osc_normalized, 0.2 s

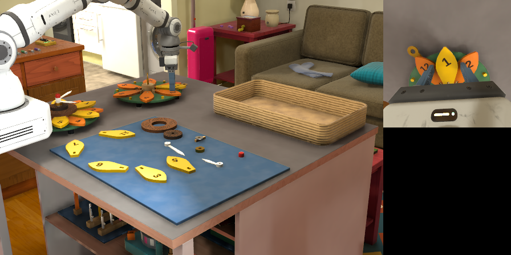R 768 26 46, 0 -1 -100, -71 -70 0, 66. Base. Camera -588 -1378 625, 67 65 -36, 69 -73 -2

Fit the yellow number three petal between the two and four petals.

[0.001, 0.000, 0.012, 0.000, 0.000, 0.000, -0.20, 0.000, 0.000, 0.000]
